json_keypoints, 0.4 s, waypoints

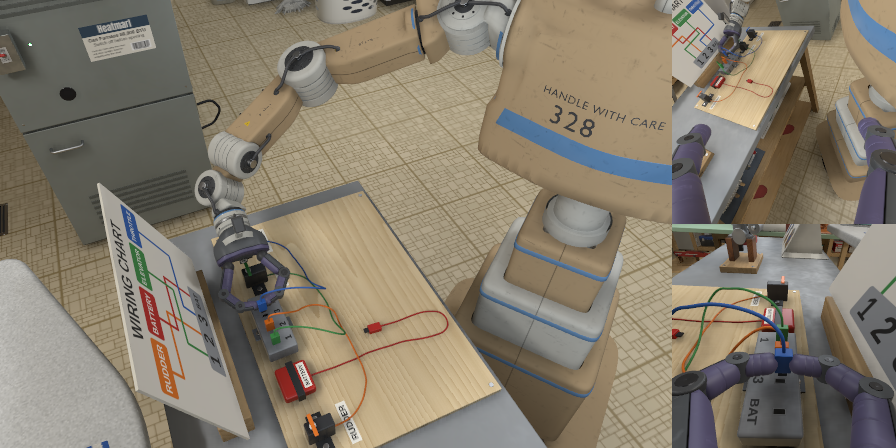R 524 -392 55, 55 77 -32, 81 -58 0, 9, tips 0 -13 129, 0 12 130. L 273 168 291, 3 -81 -58, -95 15 -26, 126, tips 0 75 146, 0 -74 147. Base. Camera 885 -14 779, -58 -37 -72, -52 86 -2
{"right": {"points": [457.9, -484.2, 93.5, 512.3, -383.5, 54.7, 535.5, -400.1, 54.7], "thumb": [0.0, -13.3, 129.5], "index": [0.0, 11.8, 130.2]}, "left": {"points": [269.4, 265.7, 361.0, 203.4, 178.9, 272.3, 342.9, 157.3, 310.1], "thumb": [0.0, 74.6, 146.0], "index": [0.0, -74.1, 146.5]}, "base": [0.0, 0.0, 0.000]}

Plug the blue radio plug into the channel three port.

{"right": {"points": [456.3, -483.9, 84.6, 514.5, -385.1, 48.2, 530.8, -396.7, 48.1], "thumb": [0.0, -6.1, 125.4], "index": [0.0, -0.3, 123.0]}, "left": {"points": [269.3, 265.7, 360.9, 203.4, 179.0, 272.3, 342.8, 157.4, 310.0]}, "base": [0.0, -0.2, 0.001]}
